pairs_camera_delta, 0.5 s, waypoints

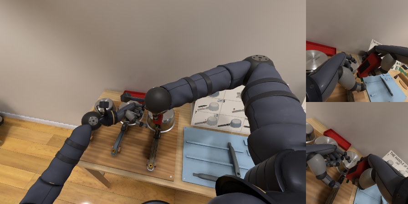R 17 56 556, -1 70 72, 20 -70 68, 36, tips 15 27 124, 21 78 125, 4 78 125, -13 75 121, -27 87 110. L -26 66 569, 91 39 15, -19 70 -69, 52, tips 15 -1 124, 15 -92 125, 6 -44 74, -10 -40 66, -22 -39 60. Base. Head -23 46. Camera 1434, 0 -70 -72

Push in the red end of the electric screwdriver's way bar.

R: position x=+0 y=+7 z=+7 grip=-15 thumb thumb_x=+3 thumb_y=+34 thumb_z=-14 index index_x=+0 index_y=-21 index_z=-5 middle middle_x=+0 middle_y=-12 middle_z=-3 ring ring_x=+0 ring_y=-5 ring_z=-1 little little_x=+0 little_y=+1 little_z=+0 | L: position x=+0 y=+0 z=+0 grip=-1 thumb thumb_x=+0 thumb_y=+0 thumb_z=+0 index index_x=+0 index_y=+1 index_z=+0 middle middle_x=+0 middle_y=+0 middle_z=-1 ring ring_x=+0 ring_y=+0 ring_z=+0 little little_x=+0 little_y=+0 little_z=-1 | base forward=+0 left=+0 turn_left=+0.0 | head pan=-0.1 tilt=+0.0
